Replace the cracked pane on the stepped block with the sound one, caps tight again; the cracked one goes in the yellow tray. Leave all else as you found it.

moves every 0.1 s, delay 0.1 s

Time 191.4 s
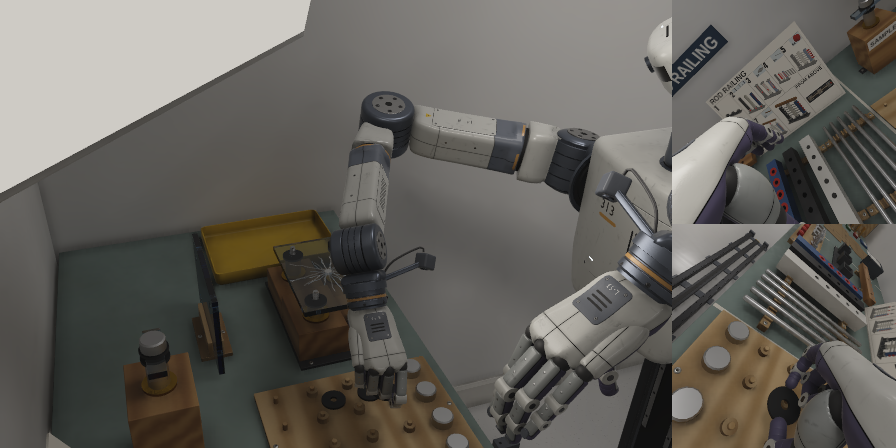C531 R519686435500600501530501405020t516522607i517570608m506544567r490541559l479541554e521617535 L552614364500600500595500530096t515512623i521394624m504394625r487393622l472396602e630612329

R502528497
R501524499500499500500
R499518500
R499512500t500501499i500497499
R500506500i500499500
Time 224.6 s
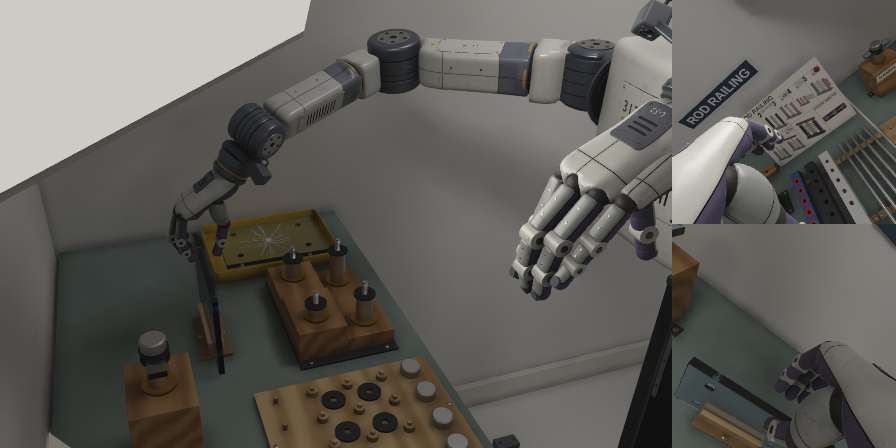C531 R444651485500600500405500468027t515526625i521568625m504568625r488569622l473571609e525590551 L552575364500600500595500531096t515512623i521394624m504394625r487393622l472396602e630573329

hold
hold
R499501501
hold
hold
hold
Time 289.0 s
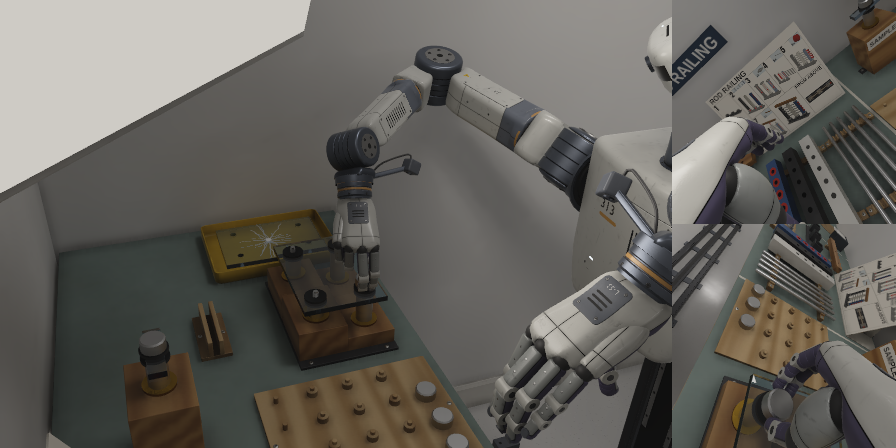C531 R512667490500600500492500400027t515526624i524568625m507568625r490543556l478542551e552606584 L552614364500600500595500531096t515512623i521394624m504394625r487393622l472396602e630612329

R500500499500540500500
R500500499500540500500e503503503
R500500499500541500500e497510501
R500500499500543500500e489514495
R499500500500548500500e480511485
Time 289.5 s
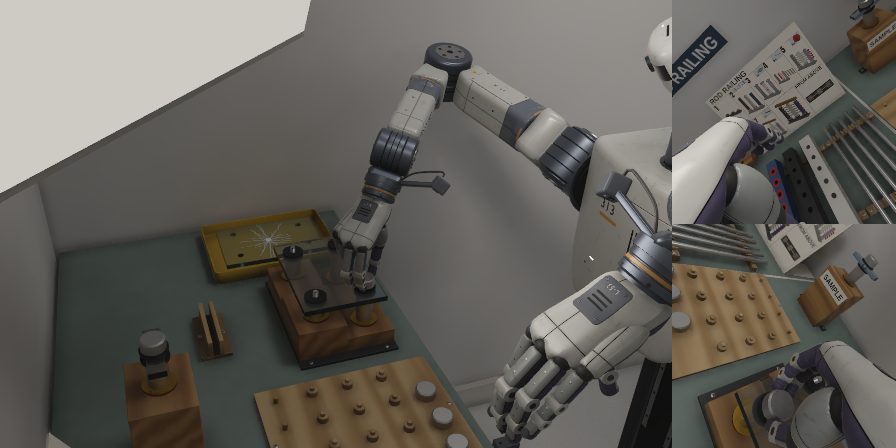C531 R512667490500600500432500426027t514526624i524568625m507568625r490543556l478542551e553608586 L552614364500600500595500531096t515512623i521394624m504394625r487393622l472396602e630612329

R499500500500552500500e471506475
R499500499500557500500t504516496m499494498
R499500499501561499500
R499500499501563499500e459474438
R499500500501564499500
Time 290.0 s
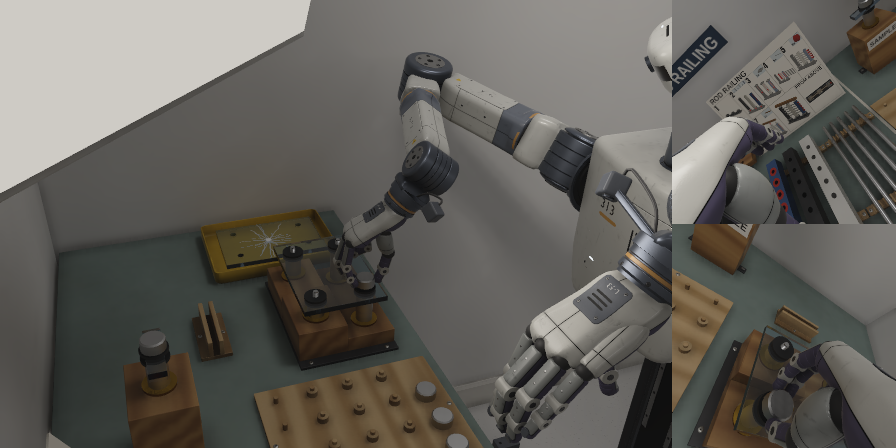C531 R512667490501600499400501507027t514526624i524568625m506568625r490543556l478542551e537604568 L552614365500600500595500531096t515512623i521394624m504394625r487393622l472396602e630612329

R499500500502564500500e472476437
R499501500502564499500e482469438
R499500500502564499500e492462443
R500500500501560499500e497471454
R500500500501541499500
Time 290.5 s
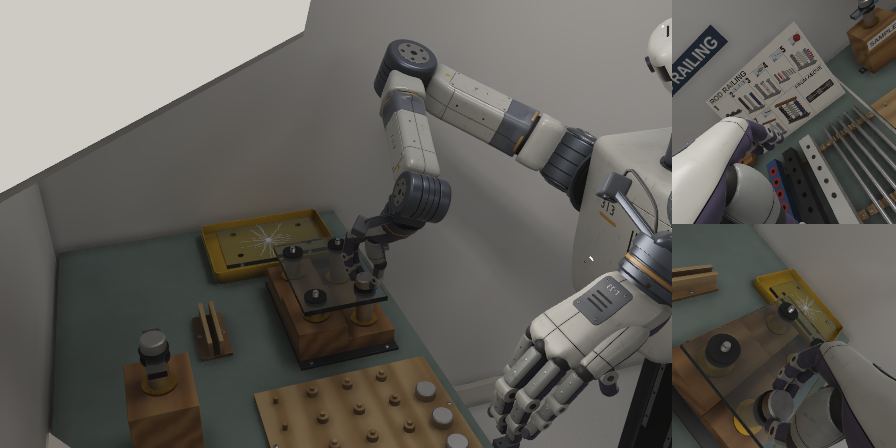C531 R512667489499600499456501590027t514526624i524568625m506568625r490543556l478542551e529590542 L552614364500600500595500531096t515512623i521394624m504394625r487393622l472396602e630612329

R500500501501519499500
R500500501501505499500
hold
hold
R500499501501499499500t502508498i499496499m500497499
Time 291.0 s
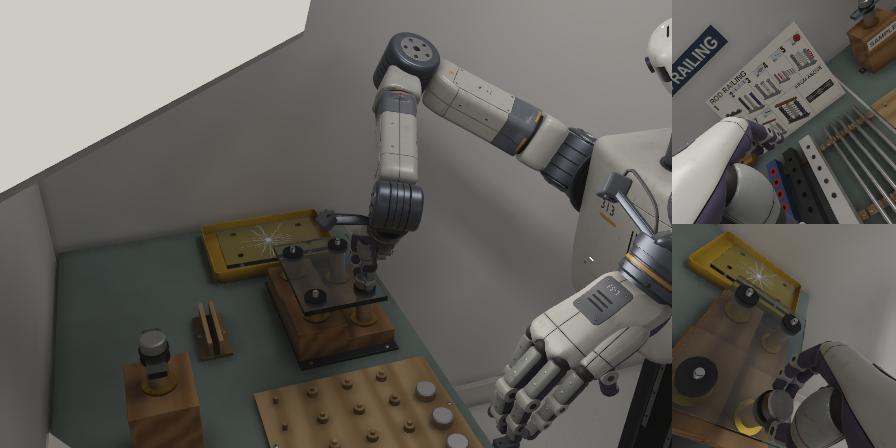C531 R512667489499600499481500598027t514526624i524568625m506567625r490543556l478542551e529590539 L552614364500600500595500531096t515512623i521394624m504394625r487393622l472396602e630612329

R500499501500495499500t500499500i500499500m500499500
R500499501500476499500t500498500i500502500m500502500e505495509
R500499500500455499500t500497500i500505500m500505500
R501500500501440500500t500494500i500508500m500508500r500499502l500499501
R501500500500437500500t500494500i500506500r500497503l501497503e517503545
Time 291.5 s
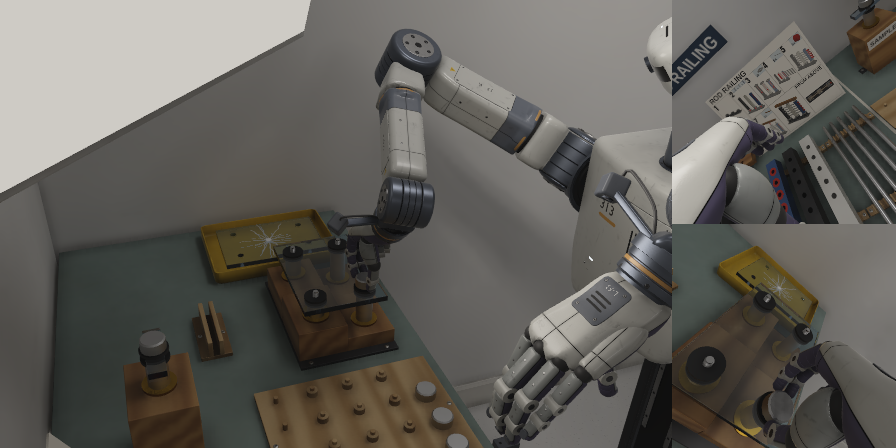C531 R512666490500600499445501584033t514522624i524571625m506571625r490543556l478542551e532588547 L552614364500600500595500531096t515512623i521394624m504394625r487393622l472396602e630612329

R500500500500437500500t500496500r500498506l501498505
R500500500500437500500r500499504l500499503
R500500500500437501500t501500500r500500503l500500502e529535567
R500500501500438501500r500500502l500500502
R500500501499443501500r500500502
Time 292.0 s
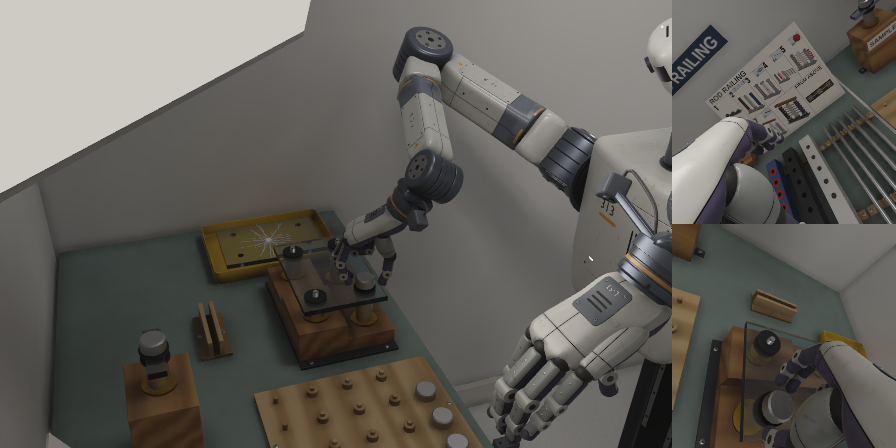C531 R512666489500600500400500494043t515517624i524575625m506576625r490541561l478539555e544599575 L552614364500600500595500531096t515512623i521394624m504394625r487393622l472396602e630612329

R500500501499448500500r500500502
R499500500500452500500r500500502l501500502
R499500500500455500500r500500502e515512515
R498500500499456500500r500500502
R498499500499456500500l500500501e501514504
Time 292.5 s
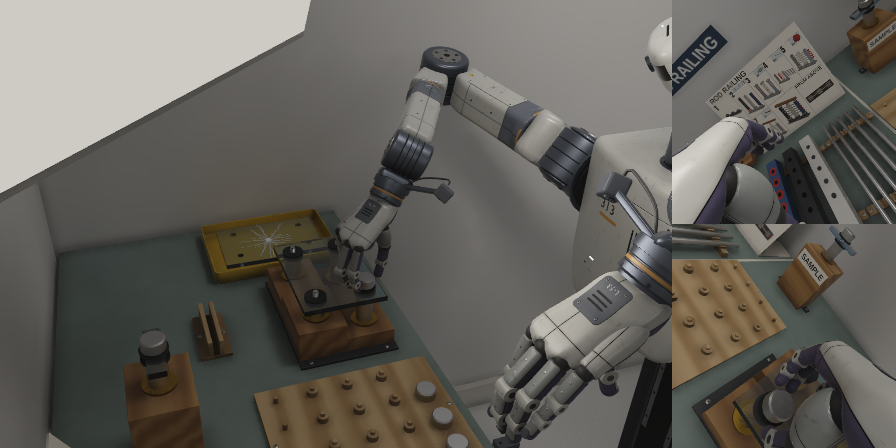C531 R512666489500600501437500422043t515517624i524575625m506576625r490541565l479539558e554608587 L552614364500600500595500531096t515512623i521394624m504394625r487393622l472396602e630612329

R499500501499456500500l500500501
R500501501500455500500r500500501
R500501500500451500500
R500500499500447500500
R500500499500442500500e468499469
